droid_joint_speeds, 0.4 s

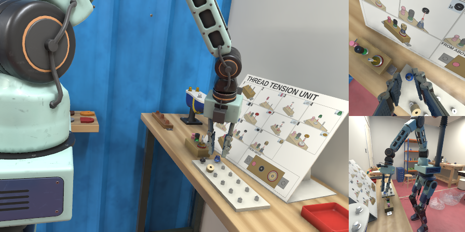R joints -42 42 -23 107 60 27 103, 529 262 57, 21 26 -94, 77 -64 0, 28. Torso joints 424. Base. Camera 84 -463 372, 36 90 -27, 93 -33 12

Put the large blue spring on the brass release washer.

[0.06, 0.06, 0.07, -0.01, 0.07, -0.06, -0.09, 0.80, 0.000, 0.000, 0.000, 0.000]
